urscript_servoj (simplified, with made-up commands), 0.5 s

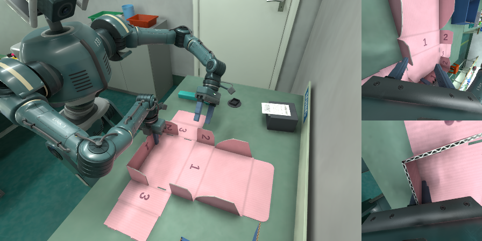R joints 72 9 -101 108 67 -83 10, 300 37 15, 2 0 -100, 100 4 2, 3. L joints 73 50 -82 94 114 -59 12, 484 123 126, -1 -68 -73, -32 -69 64, 68. Torso joints 374. Base. Camera 700 -461 676, -35 66 -66, 90 42 -6
right: servoj([1.2494, 0.1535, -1.7679, 1.8871, 1.1666, -1.4511, 0.1824])
right: rq_move(249)
left: servoj([1.2709, 0.8759, -1.4371, 1.6349, 1.9980, -1.0224, 0.2171])
left: rq_move(97)
set_torso([0.374])
set_base([0.000, 0.000, 0.0000])

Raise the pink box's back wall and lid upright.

right: servoj([1.2369, 0.1514, -1.7770, 1.8722, 1.1671, -1.4414, 0.1741])
right: rq_move(255)
left: servoj([0.9359, 0.7320, -1.1721, 1.2414, 2.3958, -1.0498, -0.6926])
set_base([0.000, 0.000, -0.0001])
